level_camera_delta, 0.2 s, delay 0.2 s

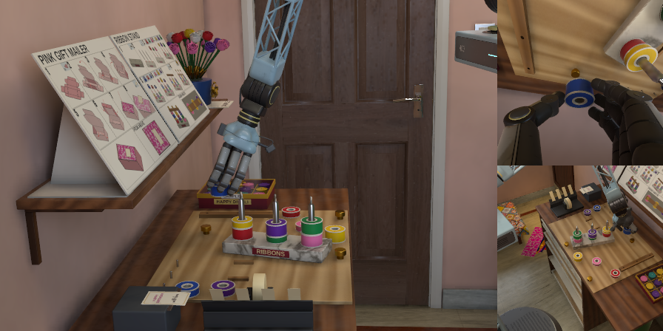R -98 516 1837, -43 90 -7, 11 -3 -99, 50, tips 0 -39 176, 30 28 178, 0 35 179, -30 28 178. Camera 680, -1 25 97, 100 4 0

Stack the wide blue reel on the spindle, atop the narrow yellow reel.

R524451446500544500485t500503499i500501500m500493499r500500500
